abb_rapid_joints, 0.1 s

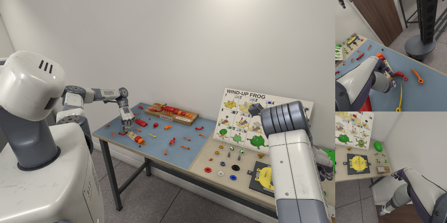R joints 93 31 -67 91 -118 94 -128, 633 -131 288, 0 0 -100, 100 0 0, 96, tips 15 -12 123, 21 106 124, 4 106 125, -13 107 122, -28 104 102. L joints 88 100 -111 62 132 -94 -114, 242 654 27, -15 -5 -99, -29 96 -1, 5, tips 15 -32 124, 16 -60 125, 6 -43 74, -10 -40 66, -21 -39 60. Torso joints 602. Base. Camera 228 -386 685, 24 85 -48, 96 -29 -3
T_ROB_R: MoveAbsJ [93.4,31.5,-67.0,90.7,-118.2,93.7,-127.5], vmax, fine, tool0;
T_ROB_R: g_MoveTo 96.0;
T_ROB_R: Set_thumb [14.9,-12.0,123.1];
T_ROB_R: Set_index [21.1,105.6,124.2];
T_ROB_R: Set_middle [3.9,106.3,125.3];
T_ROB_R: Set_ring [-12.5,106.7,121.6];
T_ROB_R: Set_little [-28.1,104.4,102.2];
T_ROB_L: MoveAbsJ [88.4,99.5,-110.5,62.2,132.2,-93.9,-113.6], vmax, fine, tool0;
T_ROB_L: g_MoveTo 4.6;
T_ROB_L: Set_thumb [15.0,-32.0,124.4];
T_ROB_L: Set_index [15.6,-60.1,124.9];
T_ROB_L: Set_middle [6.0,-43.1,74.2];
T_ROB_L: Set_ring [-9.7,-40.2,65.9];
T_ROB_L: Set_little [-21.5,-38.8,59.8];
Set_torso [602.4];
Set_base [0.0,0.0,0.0];

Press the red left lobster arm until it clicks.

T_ROB_R: MoveAbsJ [93.4,31.6,-66.9,90.7,-118.1,93.7,-127.6], vmax, fine, tool0;
T_ROB_L: MoveAbsJ [88.7,100.7,-108.1,63.6,130.3,-95.0,-111.8], vmax, fine, tool0;
T_ROB_L: g_MoveTo 6.1;
T_ROB_L: Set_thumb [15.0,-31.7,124.3];
T_ROB_L: Set_index [14.7,-64.6,126.5];
T_ROB_L: Set_middle [5.9,-43.1,74.2];
T_ROB_L: Set_ring [-9.7,-40.4,65.9];
T_ROB_L: Set_little [-20.9,-39.0,59.9];
Set_base [-0.1,-0.1,0.0];
